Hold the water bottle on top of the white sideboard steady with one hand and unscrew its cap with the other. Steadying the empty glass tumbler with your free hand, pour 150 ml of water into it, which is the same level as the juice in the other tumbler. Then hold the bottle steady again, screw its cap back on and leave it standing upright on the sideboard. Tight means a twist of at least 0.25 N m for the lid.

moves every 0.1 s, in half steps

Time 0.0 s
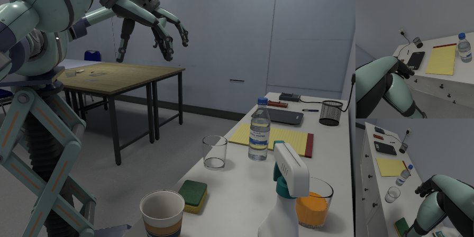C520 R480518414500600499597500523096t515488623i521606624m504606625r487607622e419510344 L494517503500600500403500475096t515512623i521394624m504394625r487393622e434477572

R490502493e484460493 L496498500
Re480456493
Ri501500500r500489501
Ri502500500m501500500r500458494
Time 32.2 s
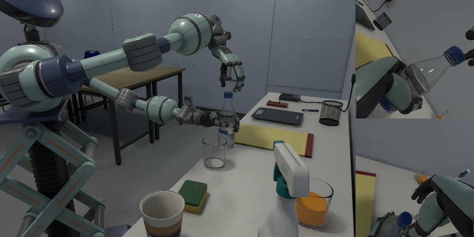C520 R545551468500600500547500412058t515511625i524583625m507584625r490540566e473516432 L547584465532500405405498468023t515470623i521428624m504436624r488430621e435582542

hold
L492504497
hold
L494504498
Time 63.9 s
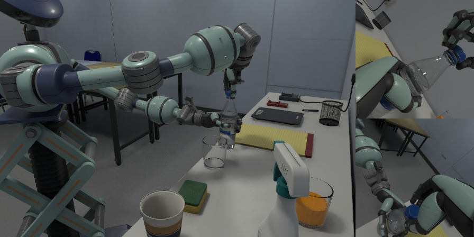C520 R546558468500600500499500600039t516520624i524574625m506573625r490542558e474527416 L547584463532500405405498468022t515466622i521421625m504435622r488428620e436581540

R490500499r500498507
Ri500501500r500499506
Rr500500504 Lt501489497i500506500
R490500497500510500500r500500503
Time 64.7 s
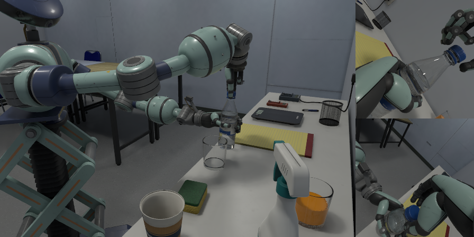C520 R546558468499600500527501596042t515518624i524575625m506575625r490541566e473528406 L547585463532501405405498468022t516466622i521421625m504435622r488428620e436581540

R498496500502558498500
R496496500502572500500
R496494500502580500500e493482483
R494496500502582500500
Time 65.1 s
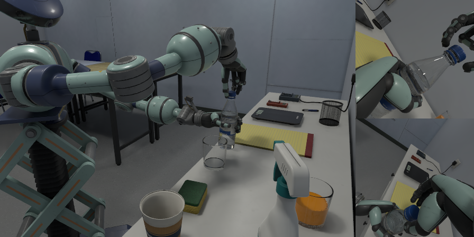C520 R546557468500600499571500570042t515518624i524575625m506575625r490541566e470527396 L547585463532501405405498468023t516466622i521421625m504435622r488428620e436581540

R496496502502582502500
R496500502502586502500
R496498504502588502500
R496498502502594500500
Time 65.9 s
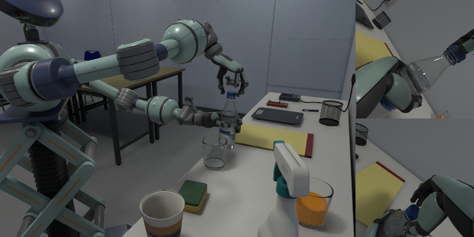C520 R546557468500600501589500454042t515518624i524575625m506575625r490541566e473518412 L547585463532501405405498468022t516466622i521421625m504435622r488428620e436581540

R494502500500598502500i500498500m500499500
R490500499500582502500t499499500i500499500m500501500
R490504499500548502500t499501500i500498500m500498500
Rt500505500i500494500m500494500
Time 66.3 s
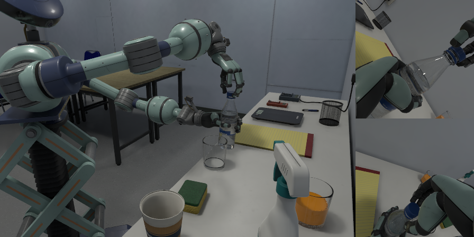C520 R546557469500600500551500414040t515519624i524573625m506575625r490541566e473517431 L547585463532501405405498468023t516466622i521421625m504435622r488428620e436581540

Rt500509500i500491500m500490500
Rt500511500i500501500m500490500
Rt500502499i500499499m500501499
R494500500t501505498i499497498m500500498r500500497
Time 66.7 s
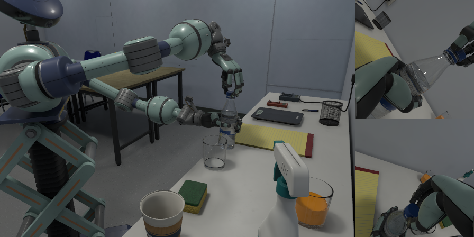C520 R546557468500600500550500413027t515527624i524570625m506568625r490541566e473518431 L547585463533500405405498467022t516466622i521421625m504435622r488428620e436581540

hold
R496500498500492500500t500501500i500498500m500499500r500500497 Lt499489497m500503499r499501500
R498498498500468500500t500502500i500498500m500498500r500500497
R498496498500440498500t500504499i500496499
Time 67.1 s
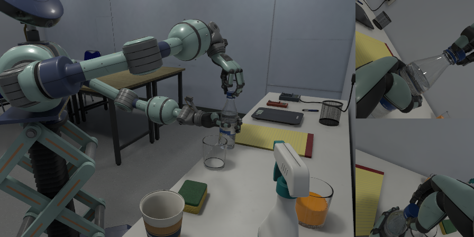C520 R546557468500600499558500418027t516527623i524569625m506568624r490541562e473518428 L548585463533500405405498467022t516466622i521421625m504435622r488428620e436581540

R498496498500416498500t500505499i499496499m500498499r500500497e499506428
R496496498500400500500t500508498i499493499m500495499r500500497
R496494498500392500500t500509498
R496494498500390500500t500511498i499492499m500494499r500501497e489526427
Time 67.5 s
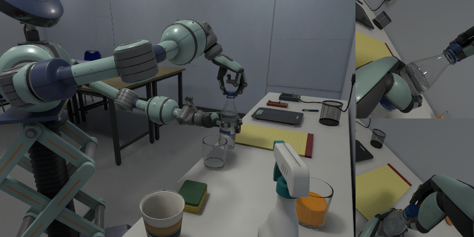C520 R546557468500600499598500481025t516527623i523568625m506567625r490541558e472519408 L548585463533500405405498467023t516466622i521421625m504435622r487428620e436581540

R498494498500396498500t500513497m500494498e490518447
R498494498500402498500
R498498500500410498500t502515496i499491498m500492497r500501499
R498500498500416500500
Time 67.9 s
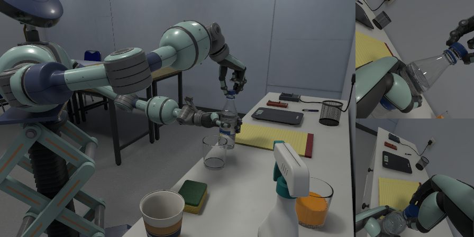C520 R546556468500600500588500548024t515527624i523567625m506566624r490542556e469522396 L547585463533500405405498467022t516466622i521421625m504435622r487428620e436581540

R498502498500418500500r500501499
R498500498500418500500e519524543
R496502500500418498500
R496500500500422498500
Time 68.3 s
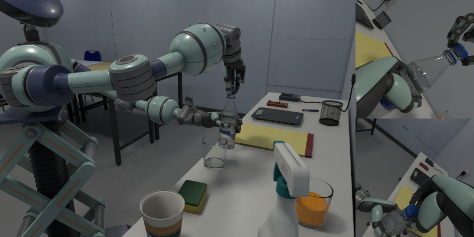C520 R546556468500600500546500589024t515527624i524567625m506566624r490543556e471527399 L547585463533500405405498467022t516466622i521421625m504435622r487428620e436581540

R494504500498434500500
R492500499498446500500
R490502499498454500500
R490502497498456500500
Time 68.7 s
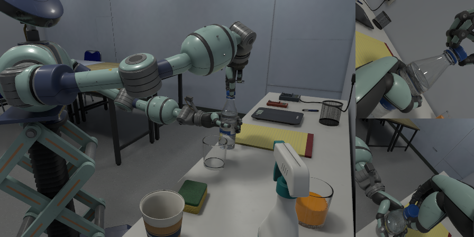C520 R546557468499600500510500600024t515527624i524566625m506566624r490543556e474528410 L547585463532500405405498468022t516466622i521421625m504435622r487428620e436581540

R488498499500470500500
R486496499
R486492497
R488492495
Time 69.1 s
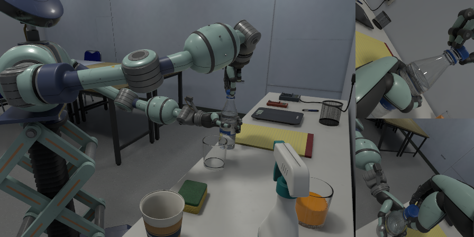C520 R546556468499600500500500600023t515528624i524566625m506566624r490543556e474526416 L547585463532500405405498468022t516466622i521421625m504435622r487428620e436581540

hold
R488498499m500494498
hold
hold
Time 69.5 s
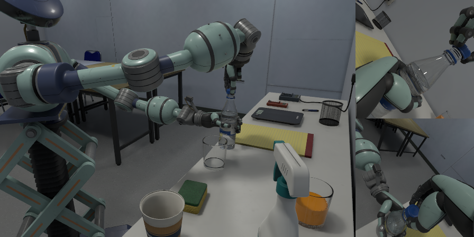C520 R546555468499600500500500600023t515528624i524566625m506566624r490543556e474525417 L548585463532500405405498468022t516466622i521421625m504435622r487428620e436581540

R488492497
R488484495500506500500
R485480485500516498500
R482482471500526498500
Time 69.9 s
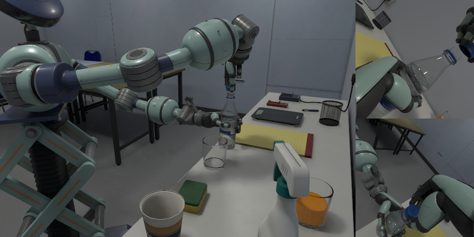C520 R545552466500600499507501600023t515528624i524566625m506566624r490543556e474525413 L548585463532500405405498468022t516466622i521421625m504435622r487428620e436581540

R479484456500530500500e490500449
R474488444502536500500
R469492430502542500500
R464498417502548500500
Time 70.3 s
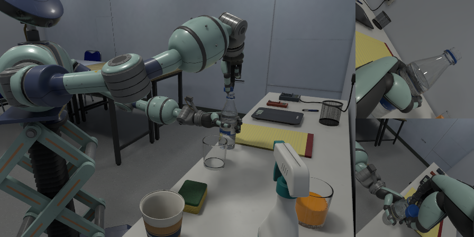C520 R540550454500600500534500594023t515528624i524566625m506566624r490543556e468526393 L547585463532500405405498468022t516466622i521421625m504435622r487428620e436581540

R460498411502550500500
R460506413502550500500
R462518419502552500500
R469544432500552502500
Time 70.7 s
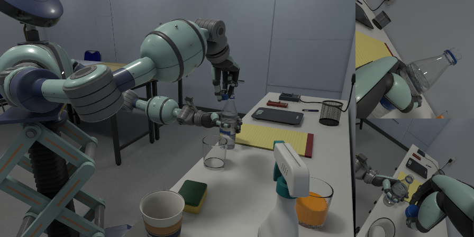C520 R533553436501600500567499575023t515528624i524566625m506566624r490543556e456529371 L547585463532500405405498468022t516466622i521421625m504435622r487428620e436581540

R474566444500552502500e465520457
R479582452500552502500e468520466
R479584454502552500500
R479588456502552500500
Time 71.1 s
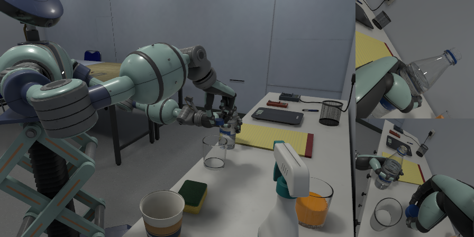C520 R529570426501600500589499545023t515528624i524566625m506566624r490543556e446533360 L547585463532500405405498468022t516466622i521421625m504435622r487428620e436581540

R479586456502552502500
R479588456500552502500
R481586458500552500500
R484582469500550500500
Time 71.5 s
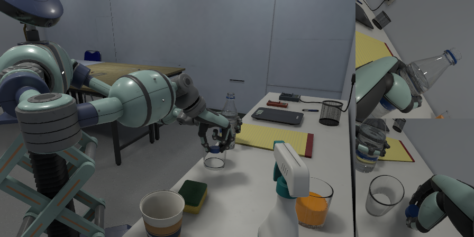C520 R525588418500600500600500509023t515528624i524566625m506566624r490543556e440538356 L547585463532500405405498468022t516466622i521421625m504435622r487428620e436581540

R489574479502544500500
R493568489502530502500
R496564498500516502500
R498556500e525514520
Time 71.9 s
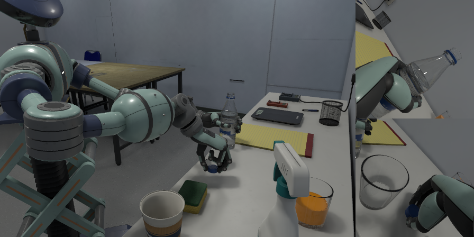C520 R524602416500600500599500490023t515528624i524566625m506566624r490543556e441542356 L547585463532500405405498468022t516466622i521421625m504435622r487428620e436581540

R498548500
R500532500
R498520500t501513496i499493498m500495499
R498506500t500506499i500497500m500498500
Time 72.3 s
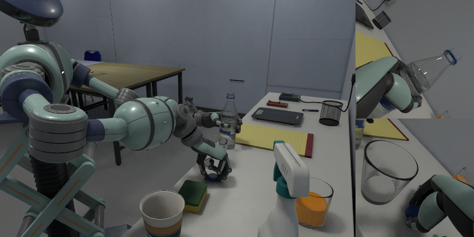C520 R524608416500600500599500490023t515528624i524566625m506566625r490543556e442543357 L547585463532500405405498468022t516466622i521421625m504435622r487428620e436581540

Rt500499500i500501500m500500499
Rm500500499
Rt500499500i500501500m500500499
Rt500499500i500501500m500501500
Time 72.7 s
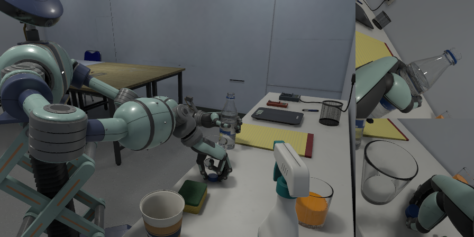C520 R524608416500600500599500490026t515526624i524568625m506568624r490543556e442543357 L547585463532500405405498468022t516466622i521421625m504435622r487428620e436581540

Rt500497500i500502500m500502500
Rt500493500i499508500m500506500r500499502
Rt500487500i499512499m500511500r500499505
Rt500482500i499517499m500512500r500498508
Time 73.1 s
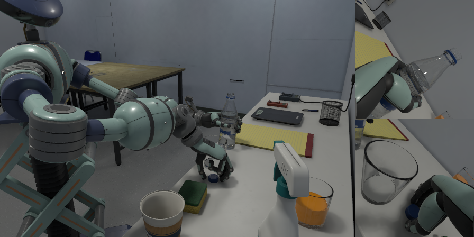C520 R524608416500600500599500490042t515519623i523577625m506576625r490542559e442543357 L547585463532500405405498468022t516466622i521421625m504435622r487428620e436581540

Rt501479500i500516499m500512501r500498506
Rt501478499i501511500m500510500r500499505
Rt501478499i501508501m500511501r500500503
Rt500488499i500507501m500515500
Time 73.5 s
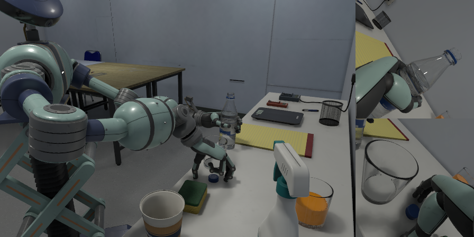C520 R524608416500600500599500490077t516496623i524591625m506586625r490540565e442544357 L547585463532500405405498468022t516466622i521421625m504435622r487428620e436581540

Rt499496501i500508501m500518500 Lr501502500
Rt499499501i500508500m500521499
Rt500497500i500509499m500520498
Ri500507499m500515498
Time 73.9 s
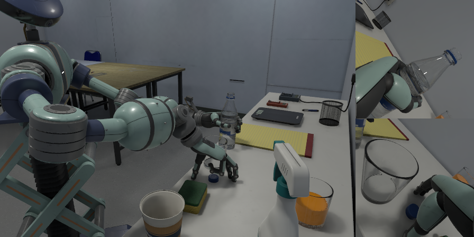C520 R524609416500600500599500490096t515489624i524603625m506613624r490540566e442544357 L547585463532500405405498468022t516466622i521421625m504435622r488428621e436581540

Rt500497499m500501500
Rm500493502
Rm500491502
hold
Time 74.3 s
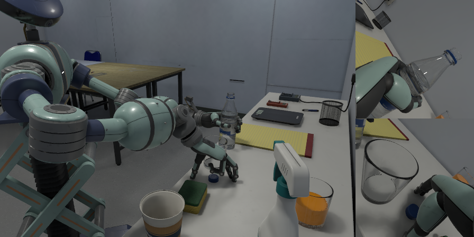C520 R524608416500600500599500490096t515487623i524604625m506609625r490540566e442544357 L547585463532500405405498468022t516466622i521421625m504435622r488428621e436581540

Rm500496500
Rt500501500m500496500
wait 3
Rm501498501
hold
hold
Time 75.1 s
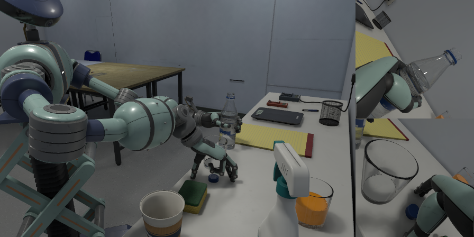C520 R524608416500600500599500490096t515488623i524604625m506606625r490541566e442544357 L547585463532500405405498468022t516466622i521421625m504435622r488428621e436581540

Rm500499501
hold
hold
hold
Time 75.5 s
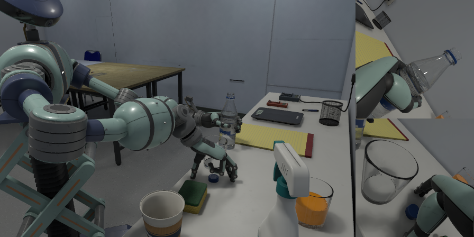C520 R524608416500600500599500490096t515488623i524604625m506606626r490541566e442544357 L547585463532500405405498468022t516466622i521421625m504435622r488428621e436581540

hold
hold
hold
Rm501500500
Rm500500499
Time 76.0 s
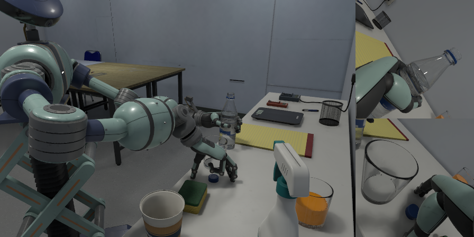C520 R524608416500600500599500490096t515488623i524604625m506606626r490540566e442544357 L547585463532500405405498468022t516466622i521421625m504435622r488428621e436581540

Lt501489497i499506500r500502499
hold
hold
Rm500500501
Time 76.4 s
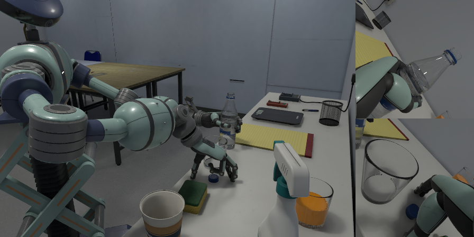C520 R524608416500600500599500490096t515488623i524604625m506606625r490541566e442544357 L547585463532500405405498468023t516466622i521421625m504435622r488428620e436581540

hold
hold
hold
hold
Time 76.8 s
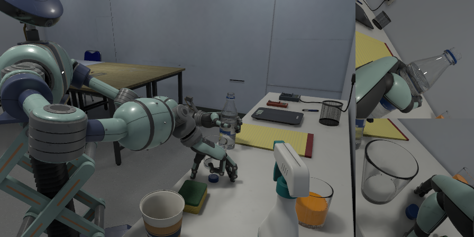C520 R524608416500600500599500490096t515488623i524604625m506606625r490540566e442544357 L547585463532500405405498468023t516466622i521421625m504435622r488428620e436581540

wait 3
Rm500501500
hold
R498498498
R498496498
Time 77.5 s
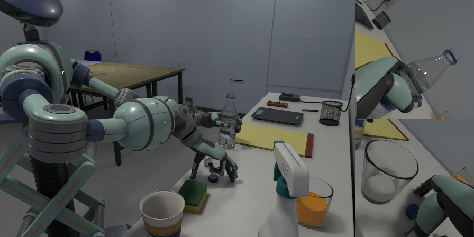C520 R524608416500600500599500490096t515488623i524604625m506606625r490540566e442544357 L547585463532500405405498468023t516466622i521421625m504435622r488428620e436581540

R498490500
R498478500504504498500
R498468498510506497500
R498460498521510493500
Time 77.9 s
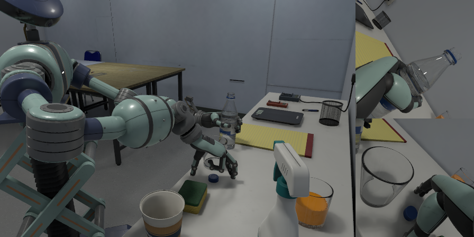C520 R524606416500600502599500488096t515488623i524604625m506607626r490541566e441543356 L548585463532500405405498468023t516466622i521421625m504435622r488428620e436581540

R496454498531514492500
R494448504537518491500
R491444509537520489500
R491442517537520489500
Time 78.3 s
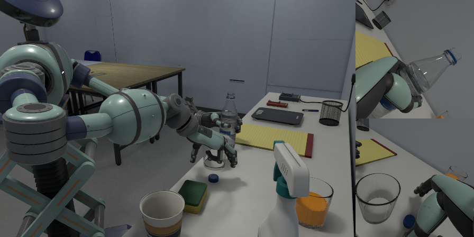C520 R524594418509596526597497475096t515488623i524604625m506607626r490541566e435541352 L547585463532500405405498468023t516466622i521421625m504435622r488428620e436581540

R493442520539520489500
R491444519539518491500
R490448521537518491500
R491460517531516492500
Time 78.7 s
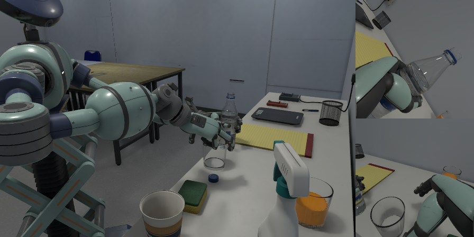C520 R523582423522585548592498461096t515488623i524604625m506607626r490541566e430540349 L547585463532500405405498468023t516466622i521421625m504435622r488428620e436581540

R493472514523510494500
R497484508512506495500
R498494502
hold
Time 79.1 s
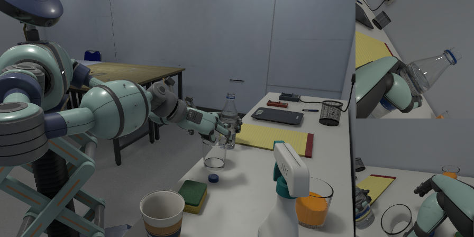C520 R522578425527579555590500456096t515488623i524604625m506607626r490541566e428540348 L548585463532500405405498468023t516466622i521421625m504435622r488428620e436581540

Lt500489497r500500501
hold
hold
Lr500502499
R498500498
